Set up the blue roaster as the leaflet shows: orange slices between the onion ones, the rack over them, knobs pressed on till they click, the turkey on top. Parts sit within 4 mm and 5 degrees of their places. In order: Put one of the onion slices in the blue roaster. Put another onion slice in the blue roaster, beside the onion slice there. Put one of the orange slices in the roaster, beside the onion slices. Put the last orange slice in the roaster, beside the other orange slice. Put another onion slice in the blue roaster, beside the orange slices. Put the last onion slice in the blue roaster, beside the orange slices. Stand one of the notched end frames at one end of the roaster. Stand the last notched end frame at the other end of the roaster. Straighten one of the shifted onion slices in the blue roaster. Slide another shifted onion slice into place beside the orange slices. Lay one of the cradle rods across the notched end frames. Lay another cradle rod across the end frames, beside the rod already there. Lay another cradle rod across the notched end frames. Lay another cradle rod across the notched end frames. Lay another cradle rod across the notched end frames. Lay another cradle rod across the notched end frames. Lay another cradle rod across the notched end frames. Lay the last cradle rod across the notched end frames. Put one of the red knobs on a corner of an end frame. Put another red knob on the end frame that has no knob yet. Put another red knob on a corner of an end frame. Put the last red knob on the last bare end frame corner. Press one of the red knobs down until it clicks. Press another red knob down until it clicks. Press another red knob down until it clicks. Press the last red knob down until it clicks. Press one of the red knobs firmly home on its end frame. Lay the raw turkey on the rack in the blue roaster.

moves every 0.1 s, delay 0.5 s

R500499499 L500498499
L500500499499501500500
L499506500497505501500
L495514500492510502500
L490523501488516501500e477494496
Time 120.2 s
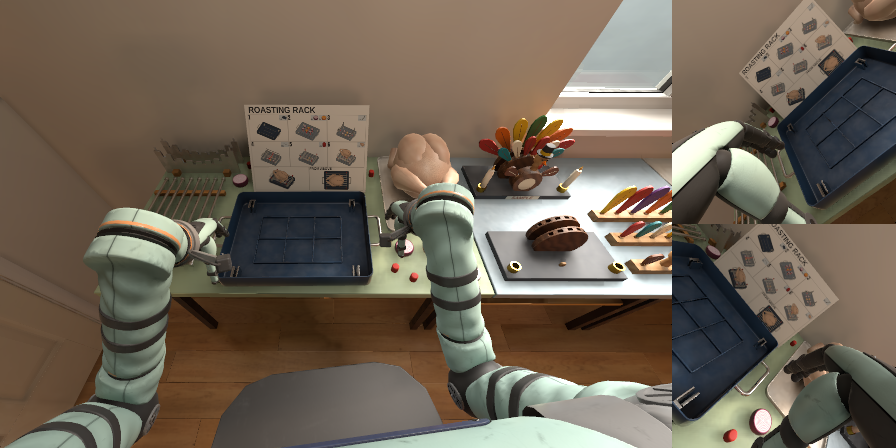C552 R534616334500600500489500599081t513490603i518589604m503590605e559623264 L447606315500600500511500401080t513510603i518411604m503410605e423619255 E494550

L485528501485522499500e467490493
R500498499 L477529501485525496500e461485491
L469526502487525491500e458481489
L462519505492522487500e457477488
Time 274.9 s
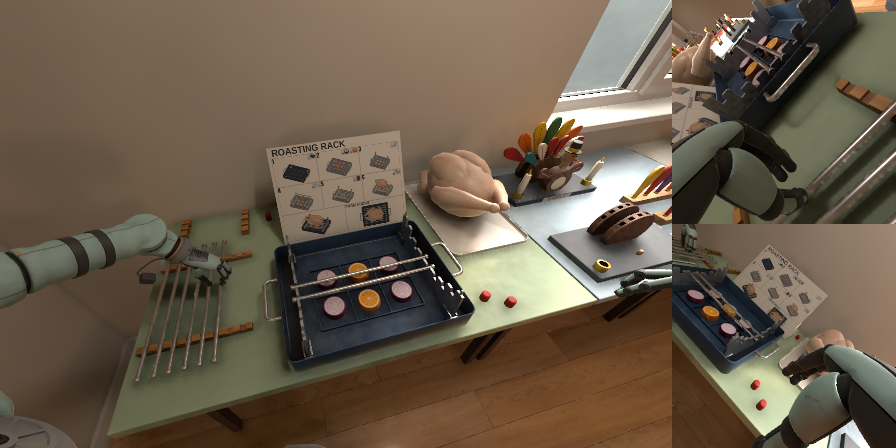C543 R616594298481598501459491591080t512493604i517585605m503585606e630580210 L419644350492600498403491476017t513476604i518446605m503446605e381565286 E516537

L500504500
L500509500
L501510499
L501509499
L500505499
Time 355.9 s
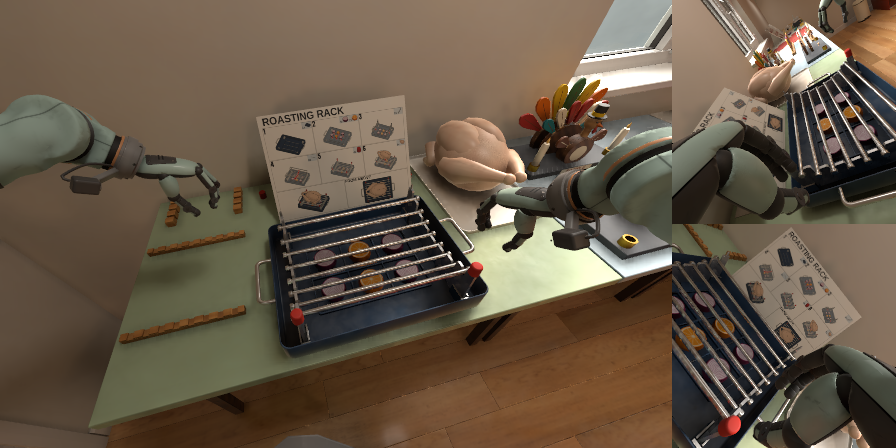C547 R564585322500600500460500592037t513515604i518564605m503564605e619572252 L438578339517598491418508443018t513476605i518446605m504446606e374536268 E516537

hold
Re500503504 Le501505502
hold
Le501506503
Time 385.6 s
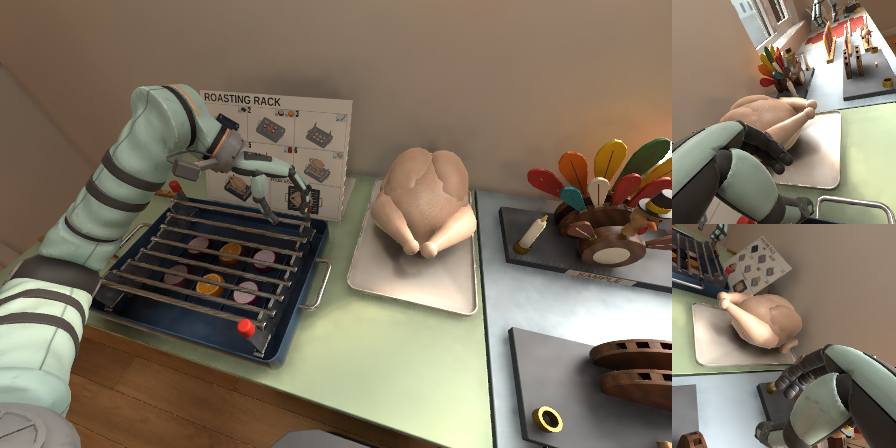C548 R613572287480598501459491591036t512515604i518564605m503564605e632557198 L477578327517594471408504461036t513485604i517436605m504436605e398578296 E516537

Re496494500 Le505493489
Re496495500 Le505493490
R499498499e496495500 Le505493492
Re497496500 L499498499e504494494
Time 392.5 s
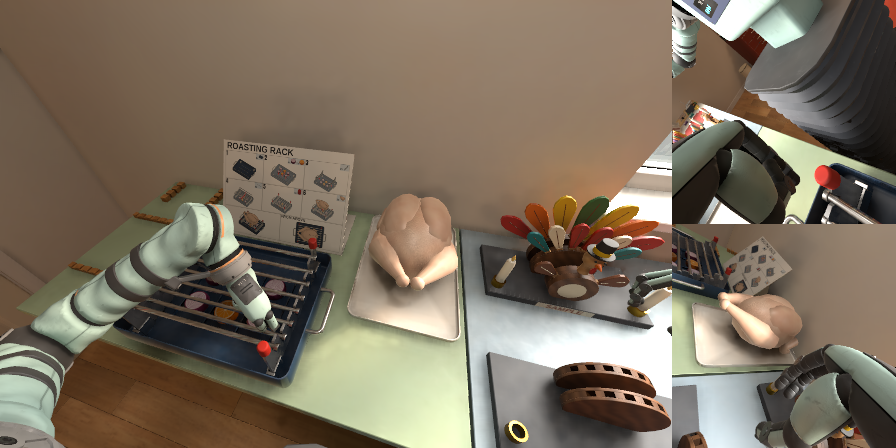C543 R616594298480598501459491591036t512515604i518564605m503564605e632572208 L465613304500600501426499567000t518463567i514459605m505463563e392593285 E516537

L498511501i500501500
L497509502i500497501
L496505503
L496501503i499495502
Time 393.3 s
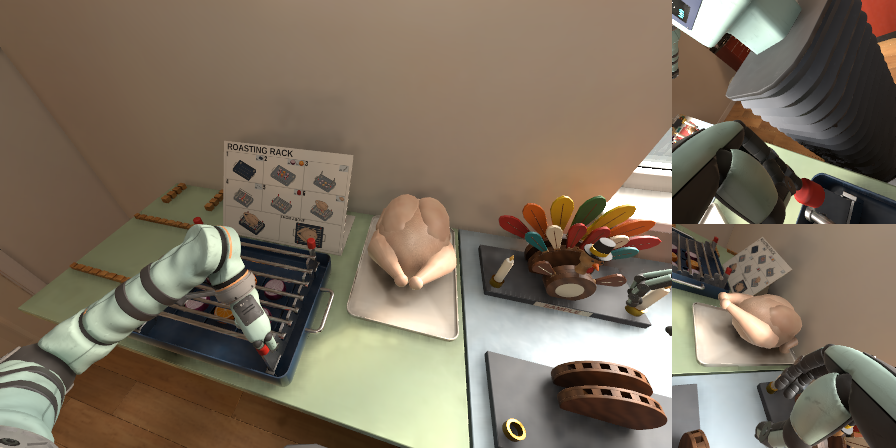C543 R616595299480598501459491591036t512515604i518564605m503564605e631572209 L464621301500600500430500572000t518463567i516466602m505463563e392598282 E516537

Li500501500
hold
L498499500
L489497505500496500500
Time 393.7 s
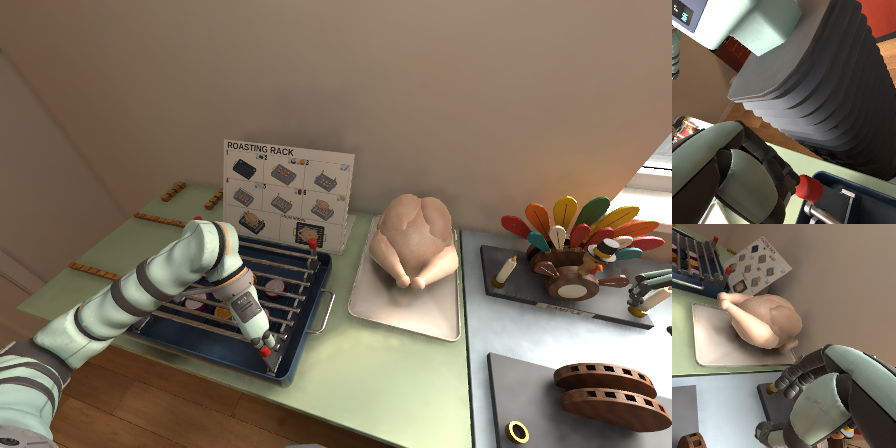C543 R616594298480598501459491591036t512515604i518564605m503564605e632572207 L464619301500600500430500572000t518463567i515460604m505463563e392596281 E516537

L477494511500490500500e486493487
L465494517500486500500e482491480
L456496521500483500500e480490476
L453497522500481501500e482490476
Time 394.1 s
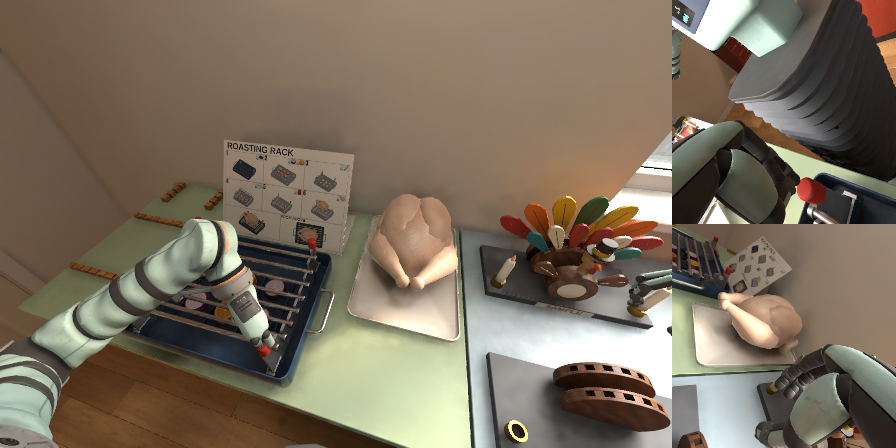C543 R616594298480598501459491591036t512515604i518564605m503564605e632572208 L464619301500600500430500572000t518463567i514460605m505463563e392595282 E516537

L453497523501481501500e486491479
L454496522501481501500e489492481
L454497520500481501500e491493483
L455497517500482501500e492494485
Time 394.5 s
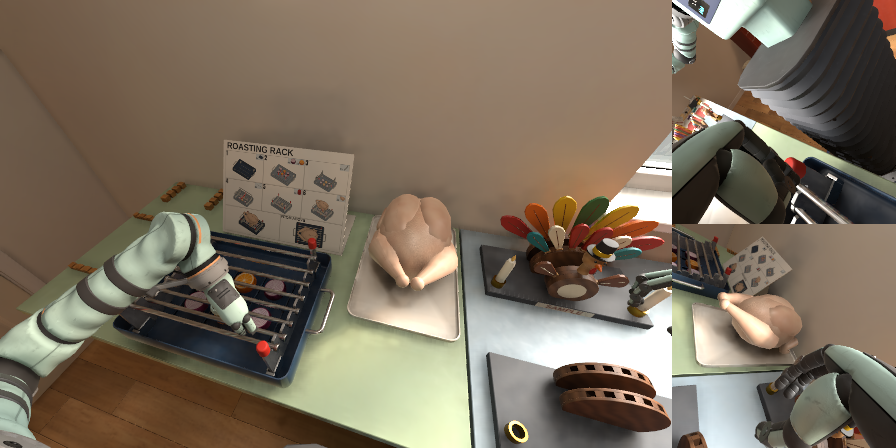C543 R616594298480598501459491591036t512515604i518564605m503564605e632572208 L452617307501600500419501559000t518463567i514460605m505463563e386593276 E516537

L456496514500481501500e493495486
L457496511500481501500e494496486
L458497509501481501500e496498486
L459497506501481501500e497499486
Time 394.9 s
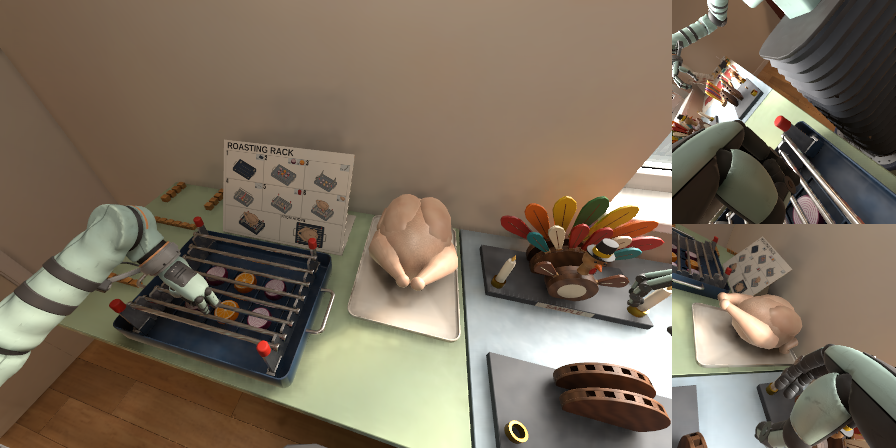C543 R616594299480598501459491591036t512515604i518564605m503564605e632572208 L432616317501600500406501533000t518463567i514460605m505463563e380589266 E516537

L460496503500481501500e497498487
L460497502500481501500
L461497500500481501500
L462497499500481501500
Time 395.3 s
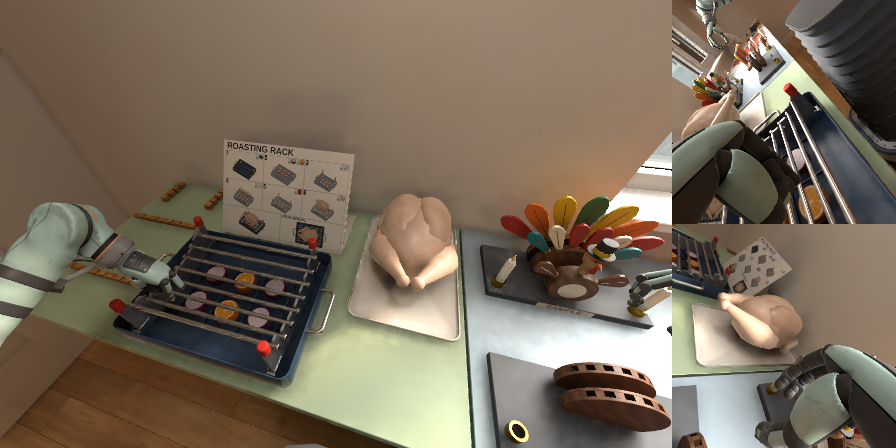C543 R616594298480598501459491591036t512515604i518564605m503564605e632572208 L413614323501600500400501505000t518463567i514460605m505463563e376586259 E516537

L462498500500481501500
L470507500500485500500
L482518499500491500500
L491519499500495501500e507515499
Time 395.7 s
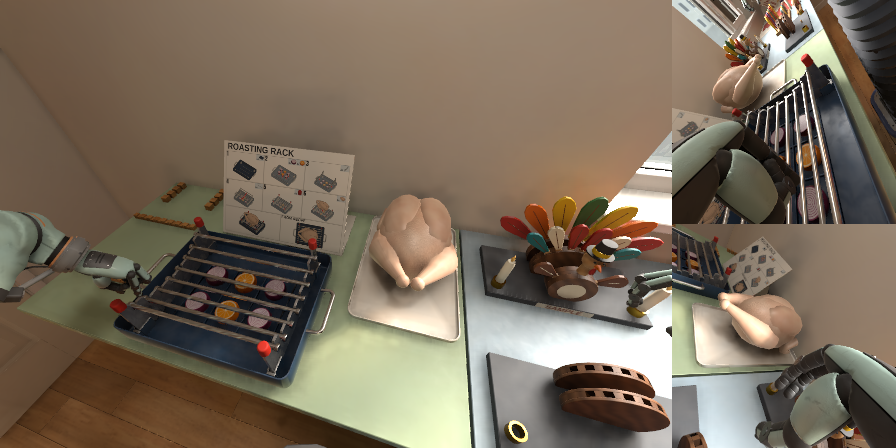C543 R616594299480598501459491591036t512515604i518564605m503564605e632572208 L395614325501600500403501476000t518463567i514460605m505463563e375586253 E516537

L498513499
L501510499
L500510499
L499511499
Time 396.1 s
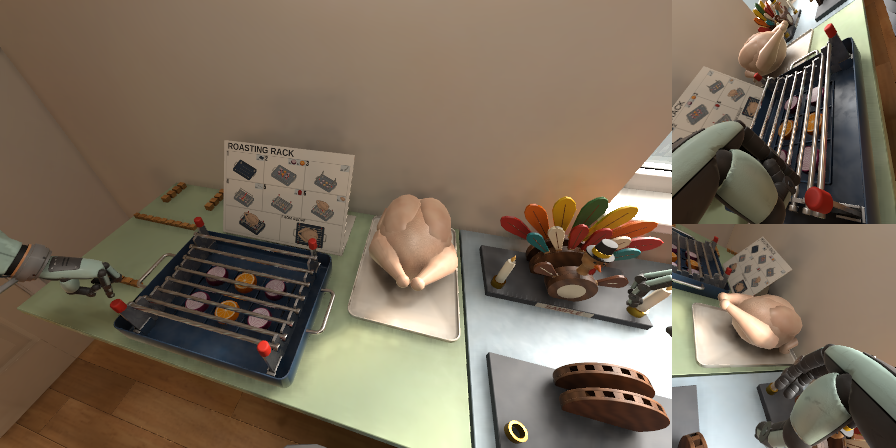C543 R617594299480598501459491591036t512515604i518564605m503564605e633572208 L381616325501600500411501454000t518463567i514460605m505463563e375586249 E516537

hold
L496506498
L496502498i499496502
L497497498i499495502
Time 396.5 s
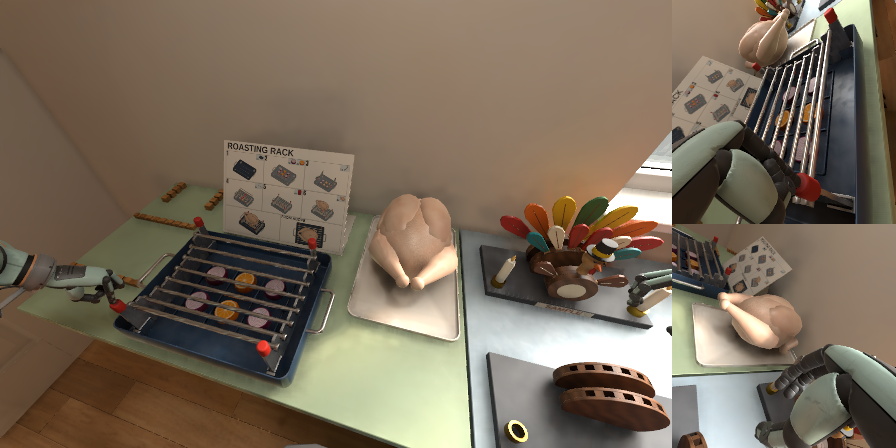C543 R616594299480598501459491591036t512515604i518564605m503564605e632572208 L380621326501600500413501451000t518463567i515462604m505463563e376590248 E516537

L499492498
L500492499
L501495499i500501500
hold
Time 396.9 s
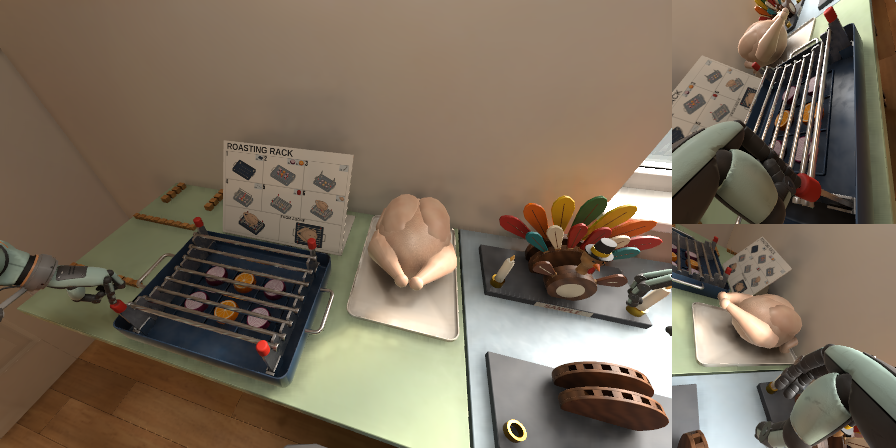C543 R616595299480598501459491591036t512515604i518564605m503564605e632572208 L379621326500600500413500451000t518463567i515462604m505463563e376590249 E516537

hold
hold
hold
L503497512500496500500
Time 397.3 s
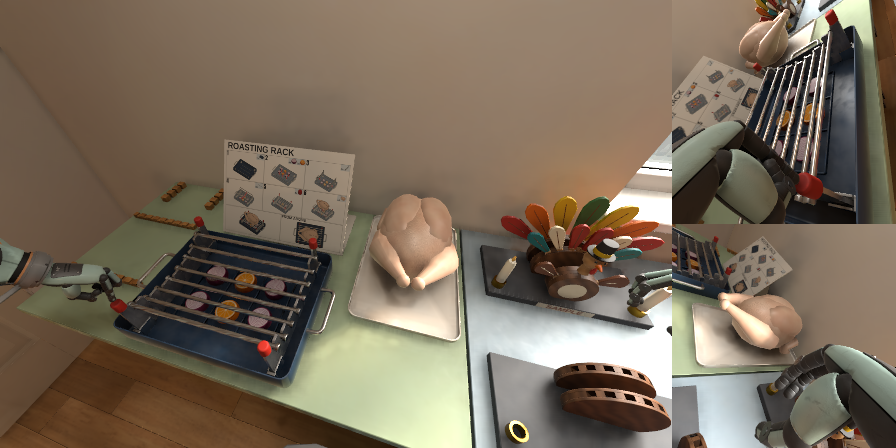C543 R617594299481598501459491591036t512515604i518564605m503564605e633572208 L380619325500600500413500451000t518463567i514458605m505463563e376589248 E516537

L507495526500491500500
L511496537500487500500e506504527
L513497544501485500500e509506532
L513498547501484501500e511504534
L513498547501483501500e512503535
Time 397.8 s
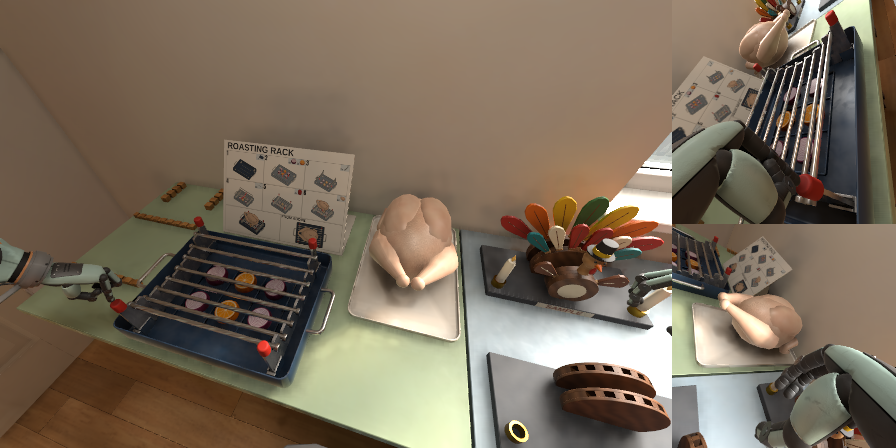C543 R616594299481598501459491591036t512515604i518564605m503564605e633572208 L380619326500600500413500450000t518463567i514460604m505463563e376588248 E516537

L514498548501482500500
L514498548501483500500
L514497548501483501500
L514498548502483501500
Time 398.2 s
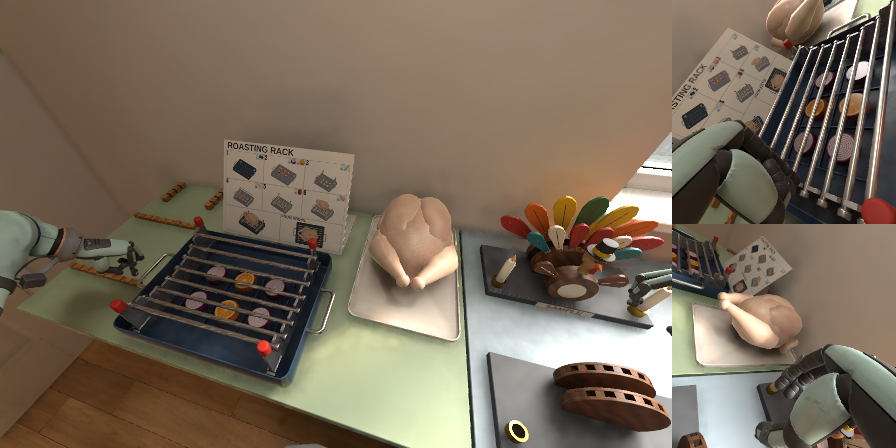C543 R616594299481598501459491591036t512515604i518564605m503564605e633572208 L385618343501600499425500434000t518463567i514460604m505463563e378589259 E516537

L514498548502483501500
L513498546501483501500
L511500538501486501500
L508502527502490501500
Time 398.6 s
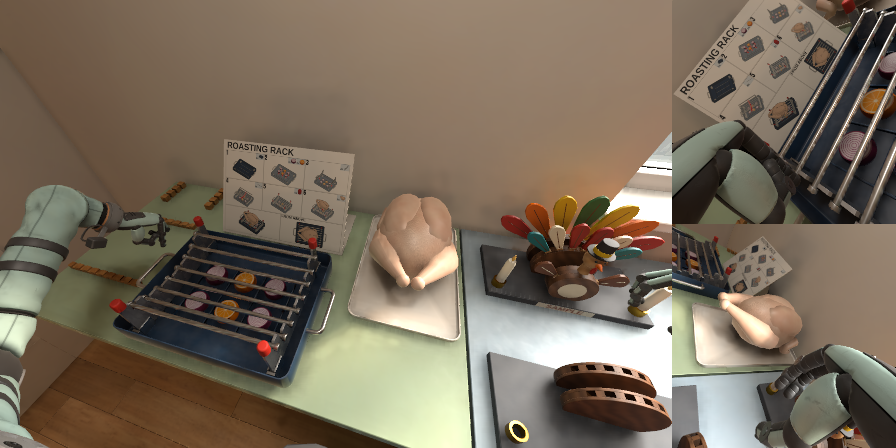C543 R616594298481598501459491591036t512515604i518564605m503564605e633572208 L390618362501600499441499419000t518463567i514460604m505463563e384589275 E516537

L504505514
L501508503501498500500
L500510499
L499511498
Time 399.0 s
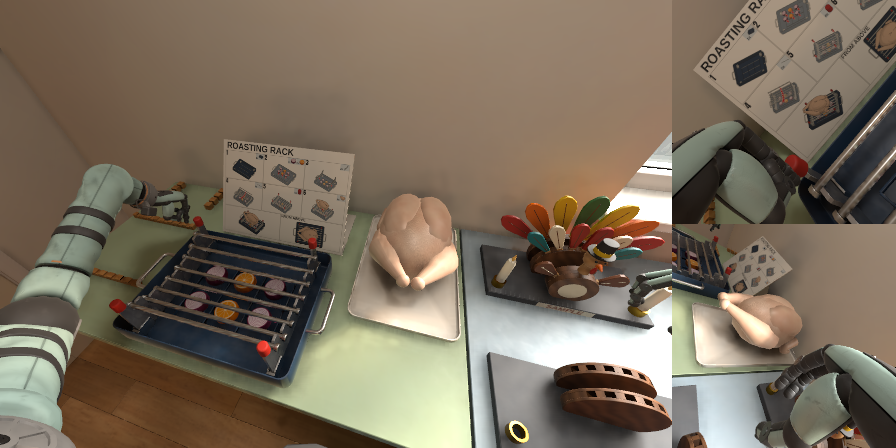C543 R616594298481598501459491591036t512515604i518564605m503564605e632572207 L396618385500600499466499406000t518463567i514460604m505463563e394586292 E516537

L499511498
L498510499
L497506499
L497502498
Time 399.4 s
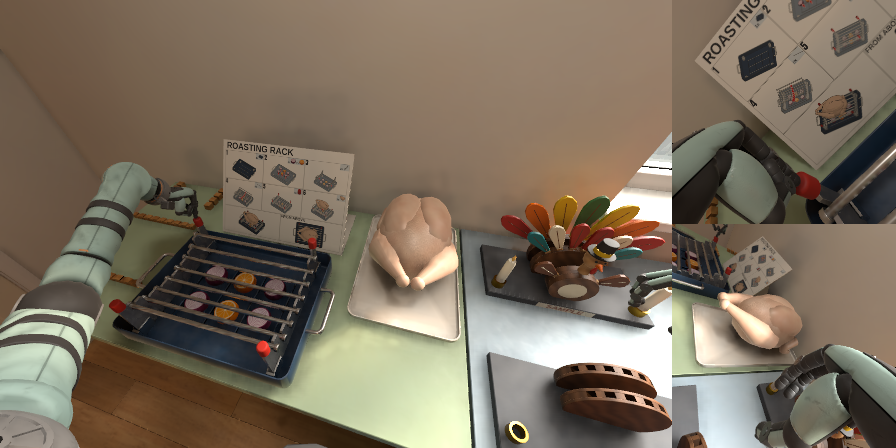C543 R616594298480598501459491591036t512515604i518564605m503564605e632572207 L398620391501600500473500404000t518463567i515461604m505463563e399585298 E516537

L498497498i500497501
L498491498
L499482498
L500477498i500499500
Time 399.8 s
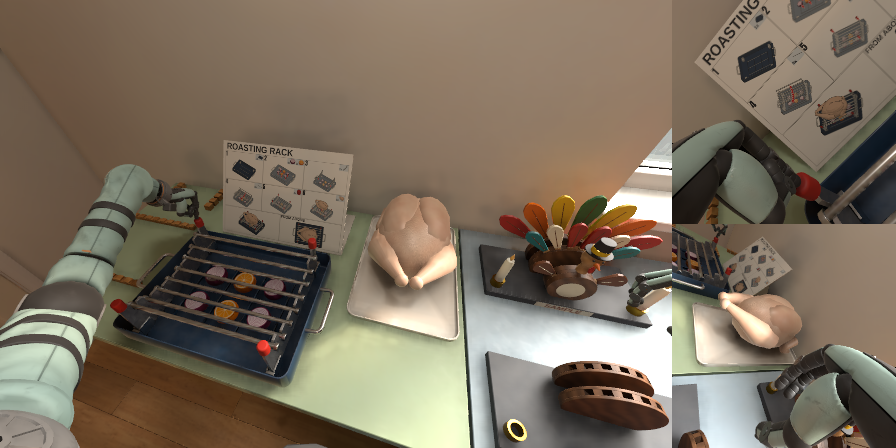C543 R616594299480598501459491591036t512515604i518564605m503564605e632572208 L398621392500600501473501404000t518463567i515462604m505463563e399586299 E516537

L501478499
L500481499
L500488499i499500500
hold
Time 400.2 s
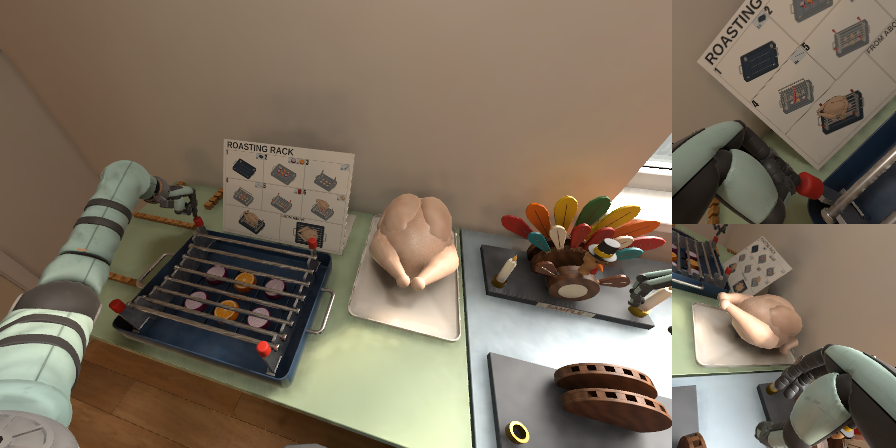C543 R616594298481598501459491591036t512515604i518564605m503564605e633572207 L398618391500600500473500404000t518463567i515460605m505463563e399585297 E516537

Li500499500
Li500498501
Li500499500
hold
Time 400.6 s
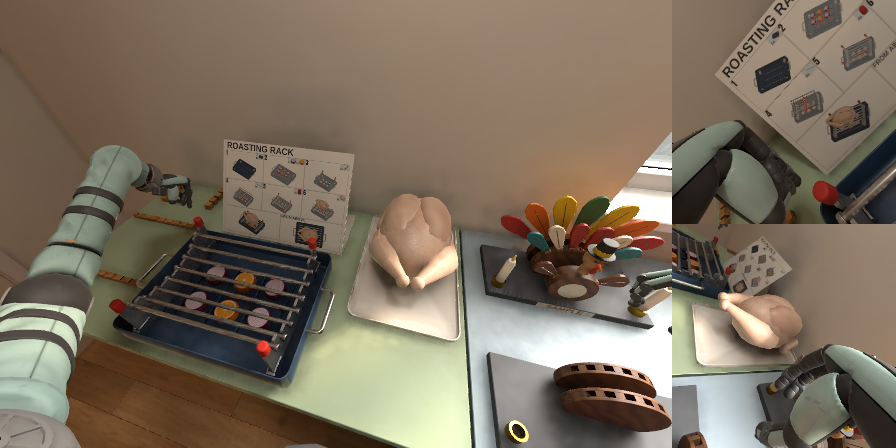C543 R616594298480598501459491591036t512515604i518564605m503564605e632572207 L398610391500600500473500404000t518463567i515462604m505463563e397581298 E516537

hold
L500499498
Li499496501
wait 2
L504497494500504500500i500499501
L509496487500508500500e498507494
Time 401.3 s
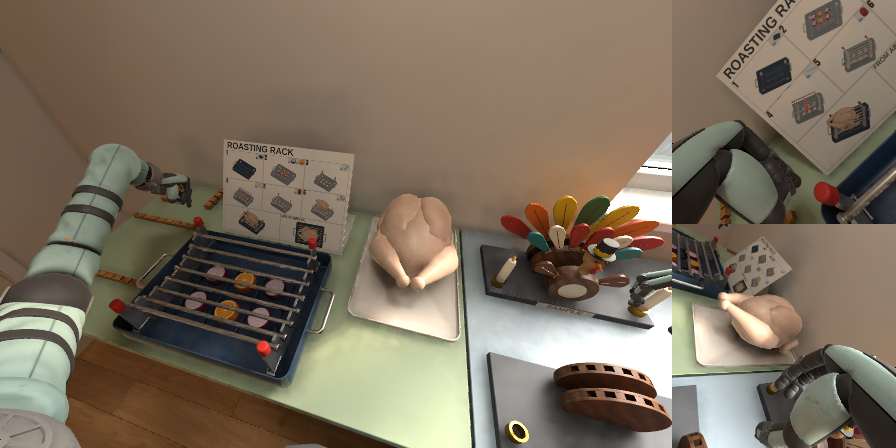C543 R616594298481598501459491591036t512515604i518564605m503564605e632572207 L398610391500600500473500404000t518463567i515462604m505463563e397581298 E516537

L514497480500512500500i500499500
L518500475500516500500
L519501472500518500500
L519502472499518499500
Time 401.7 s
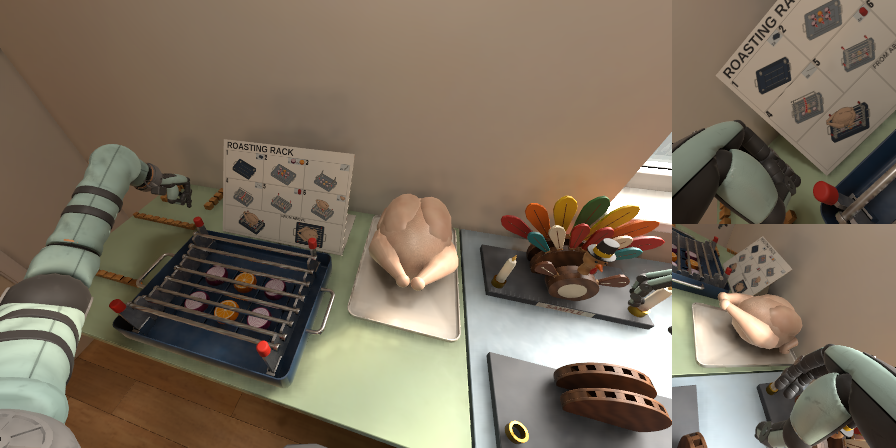C543 R616594298481598501459491591036t512515604i518564605m503564605e632572207 L398610390500600500472500404000t518463568i515461604m505463563e397581298 E516537

L520502472499519499500
L520502472500519499500
L520501472499519499500
L519501471499518500500
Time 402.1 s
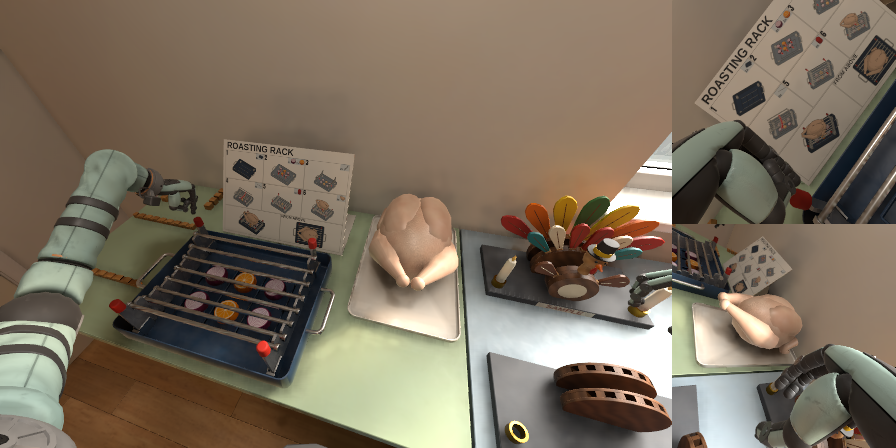C543 R616594298480598501459491591036t512515604i518564605m503564605e632572207 L404609383499600501456500410000t518463567i515461604m505463563e394585293 E516537

L519501472499518500500
L520501472499519499500
L520501472499519499500e499506492
L520502472499519499500
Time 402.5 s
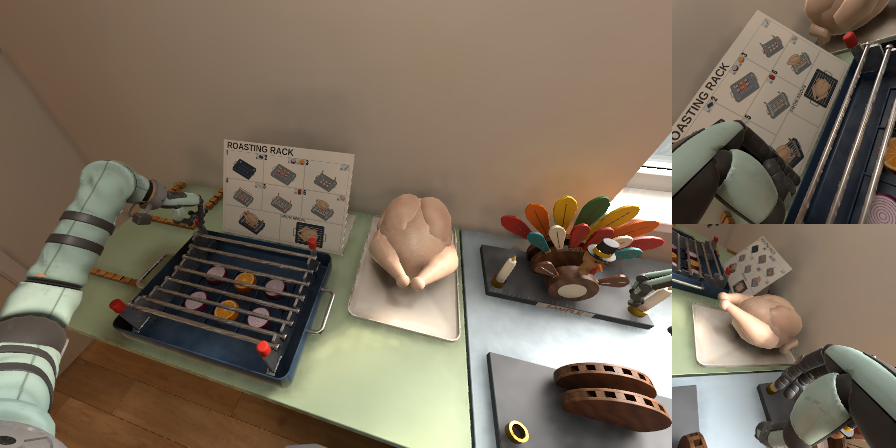C543 R616594298480598501459491591036t512515604i518564605m503564605e632572207 L413611371500600501433501426000t518463567i515460604m505463563e391589286 E516537

L520502472499518499500
L520501472499518499500
L519501472500519500500
L519502472500519500500
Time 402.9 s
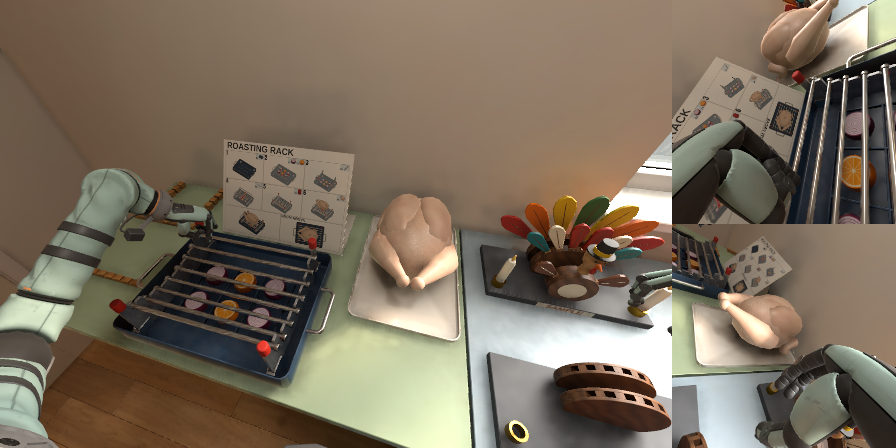C543 R616594298480598501459491591036t512515604i518564605m503564605e632572208 L422612358499600501413500450000t518463567i515460604m505463563e388591281 E516537

L520501472499518499500
L520501472499518499500e502503499
L520502472499519500500e503504500
L520502472499519500500
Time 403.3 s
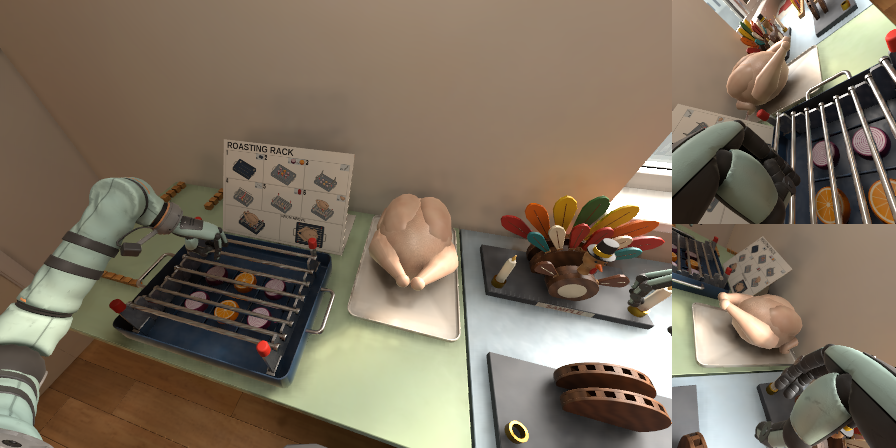C543 R616594298480598501459491591036t512515604i518564605m503564605e632572208 L431613346500600501403500475000t518463567i515460604m505463563e387592277 E516537

L520501472499518499500
L519501472499518499500
L519501472500519500500
L520501472500519500500
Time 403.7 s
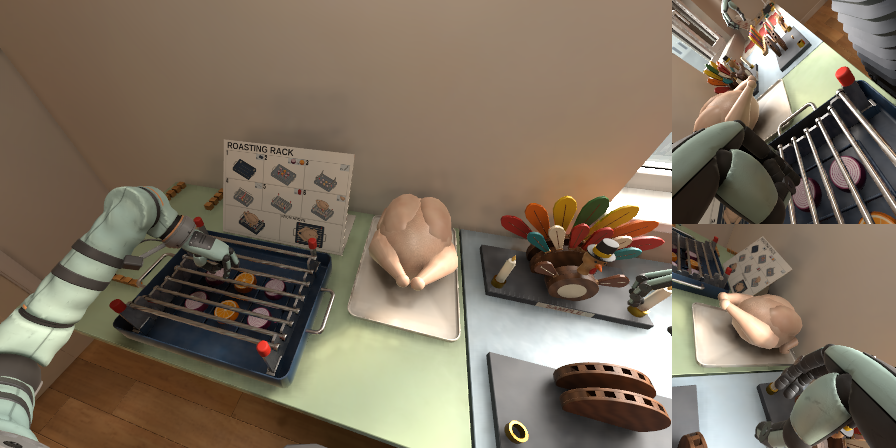C543 R616594298481598501459491591036t512515604i518564605m503564605e632572208 L440614334500600501400500503000t518463567i515460604m505463563e387593275 E516537

L520501472499518499500e507504506
L520502472499518499500e508505507
L519502473500518500500e508504509
L518501473500518500500e509504510
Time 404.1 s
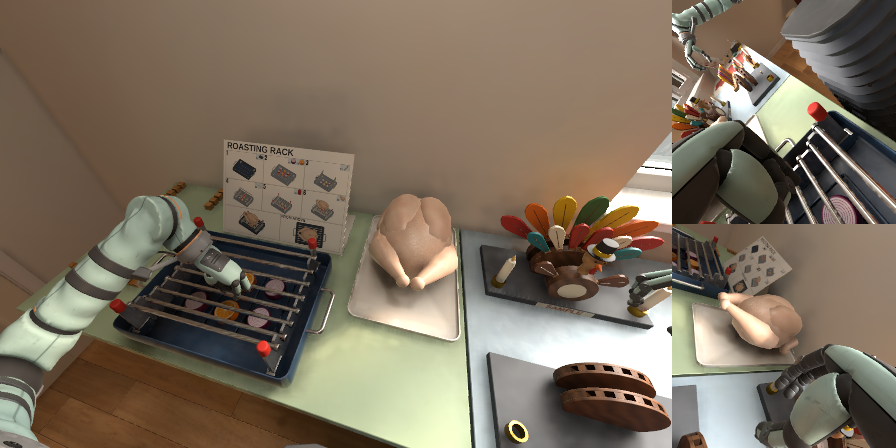C543 R616594298480598501459491591036t512515604i518564605m503564605e632572208 L449615322500600501405500531000t518463567i515460604m505463563e387594276 E516537

L516502478499515500500
L511504483499511500500
L506507491
L501510497500502499500
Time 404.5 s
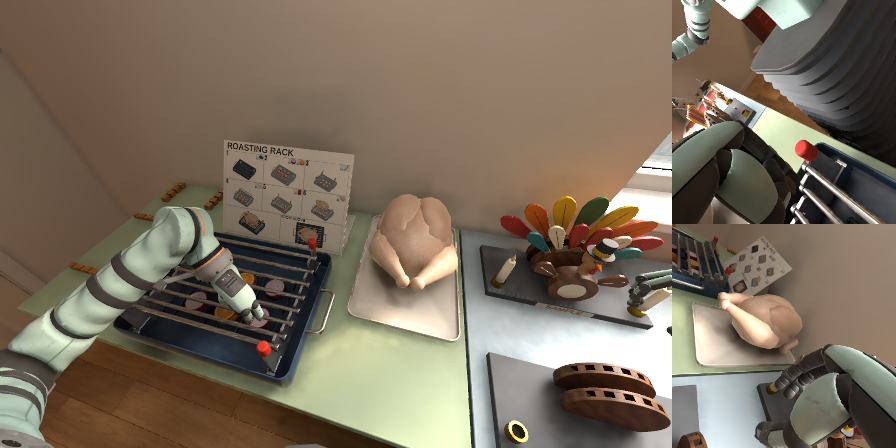C543 R616594298481598501459491591036t512515604i518564605m503564605e632572208 L457617311500600501415500553000t518463567i515460604m505463563e389595278 E516537

L499512499
L499512500500500500500i499497501
L498513501i499495502
L496511503
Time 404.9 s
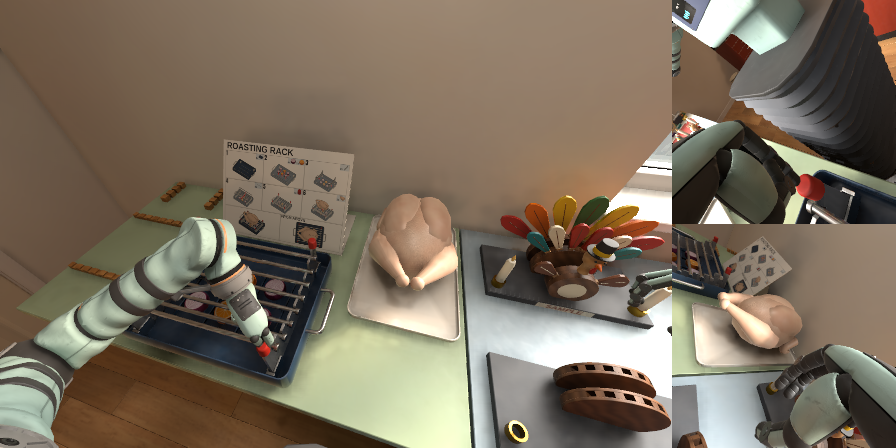C543 R616594298480598501459491591036t512515604i518564605m503564605e632572208 L464619301499600501430499571000t518463567i515460604m505463563e392596281 E516537

L495505504i498489505
L495499503i498488505
L497494502i498489504
L499490500i498491503e500497503
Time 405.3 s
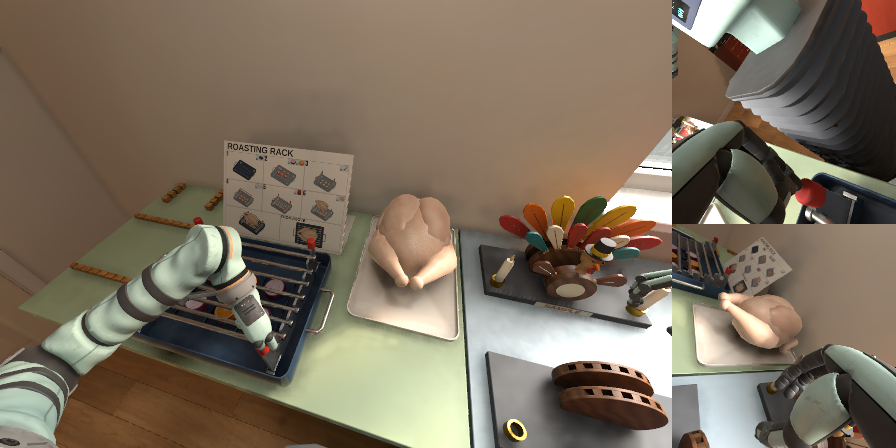C543 R616594299480598501459491591036t512515604i518564605m503564605e632572209 L465621301500600500431500572000t518463567i516467601m505463563e393599281 E516537

L500482498i499497501e499493506
L500477498
L500479499i500502500
L499483500i500502500
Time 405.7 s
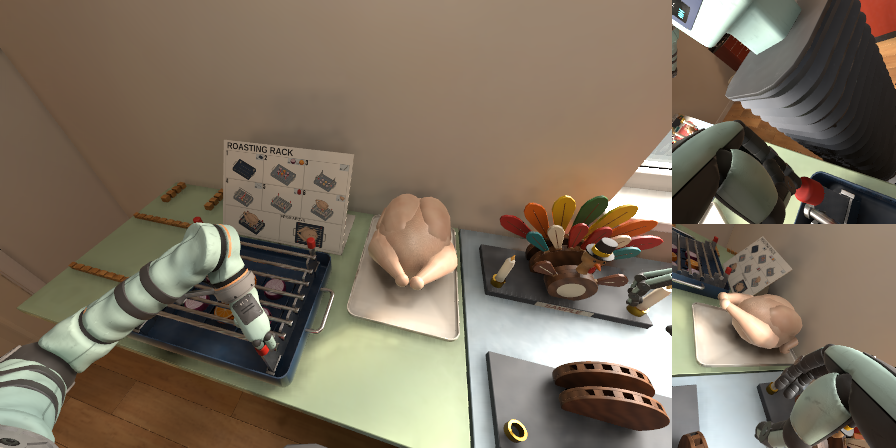C543 R616594299480598501459491591036t512515604i518564605m503564605e632572209 L464621301500600500431500572000t518463567i515464603m505463563e393598281 E516537

L499489500i501504499
hold
hold
hold
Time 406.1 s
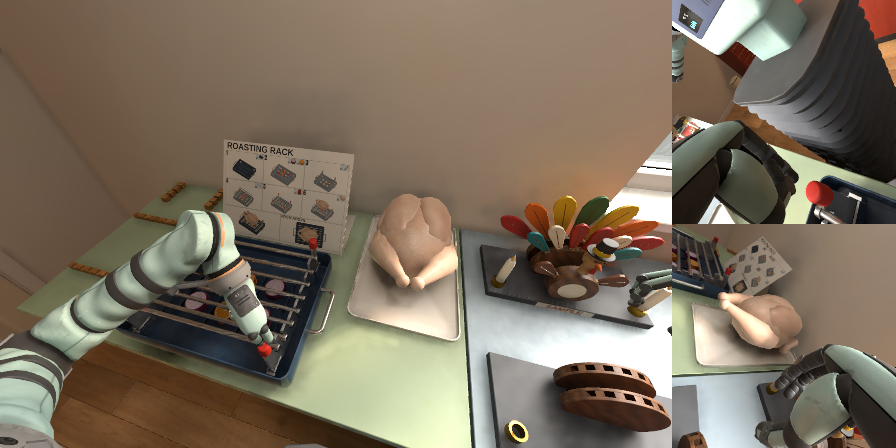C543 R616594298480598501459491591036t512515604i518564605m503564605e632572208 L464613301500600500430500572000t518463567i514456605m505463563e392594284 E516537

hold
L499499500
hold
hold
hold
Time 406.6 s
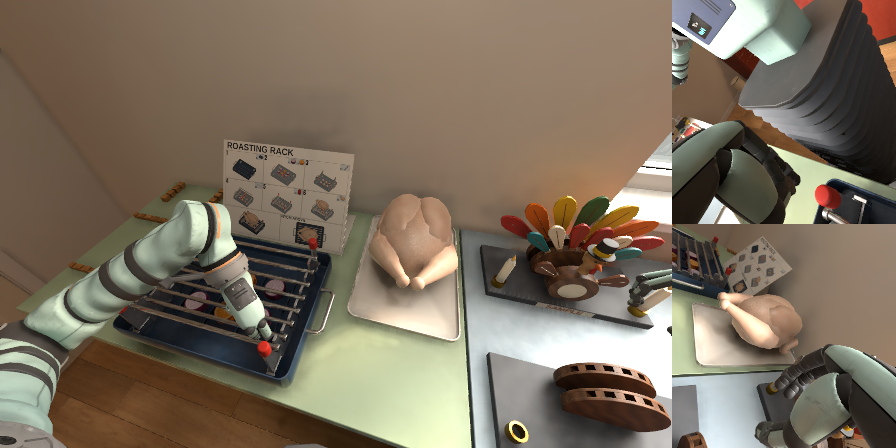C543 R616594298480598501459491591036t512515604i518564605m503564605e632572208 L464610301500600500430500572000t518463567i515460605m505463563e391590286 E516537

L499506499
L499513499
L499518499
L499520499e506517489
L499517499
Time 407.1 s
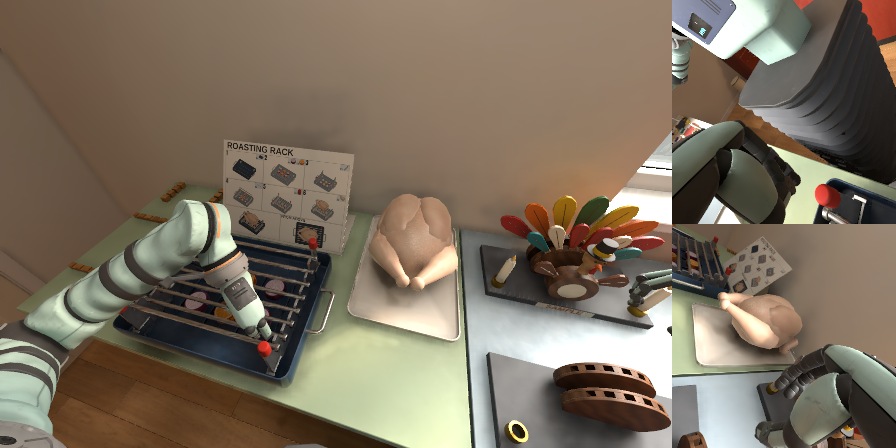C543 R616594298480598501459491591036t512515604i518564605m503564605e632572208 L464610301500600500430500572000t518463567i515460605m505463563e391590286 E516537

L499513499
L499513499
L499514500
L498515501i499494502
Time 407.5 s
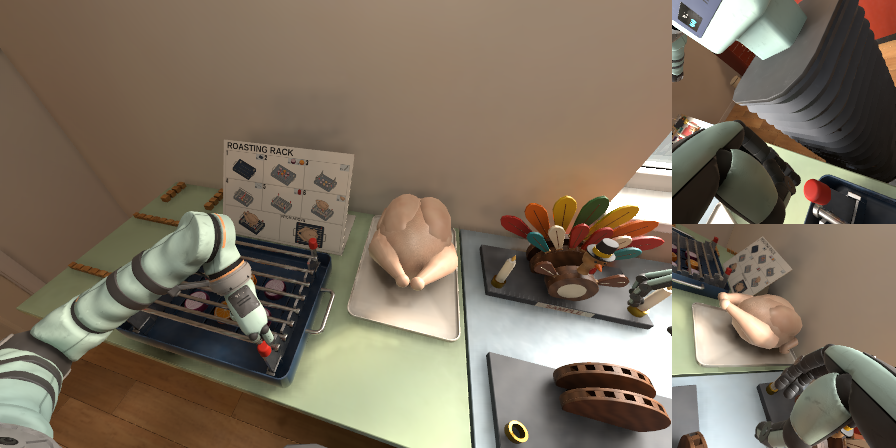C543 R616594298480598501459491591036t512515604i518564605m503564605e632572208 L464616301500600500430500572000t518463567i515460605m505463563e392594283 E516537

L497512503
L496506504i498488505
L496500504i497486505
L497495503i497487504
